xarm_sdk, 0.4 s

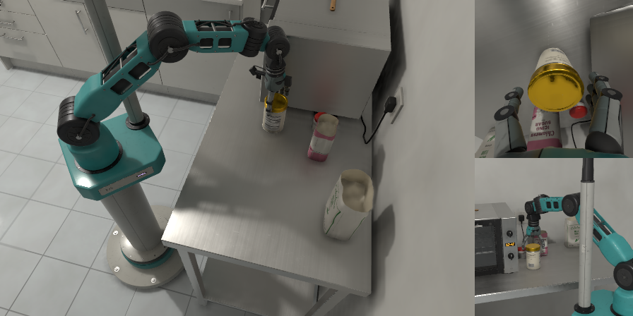R 214 598 1028, 7 8 -99, -53 85 3, 97, tips 0 -55 124, 19 56 124, 0 56 124, -19 56 124. Camera 837 69 1795, -51 31 -81, 51 86 1
arm.set_servo_cartesian([214.4, 598.1, 1028.0, 178.0, 5.6, -148.4])
arm.set_gripper_position(775)
arm.move_thumb(0.0, -55.0, 124.0)
arm.move_index(19.3, 56.4, 124.2)
arm.move_middle(0.0, 56.4, 124.2)
arm.move_ring(-19.3, 56.4, 124.2)

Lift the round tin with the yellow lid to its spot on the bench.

arm.set_servo_cartesian([215.3, 599.5, 1015.9, 177.9, 5.7, -148.4])
arm.set_gripper_position(828)
arm.move_thumb(0.0, -58.8, 121.6)
arm.move_index(19.3, 57.8, 122.9)
arm.move_middle(0.0, 57.8, 122.9)
arm.move_ring(-19.3, 57.8, 122.9)
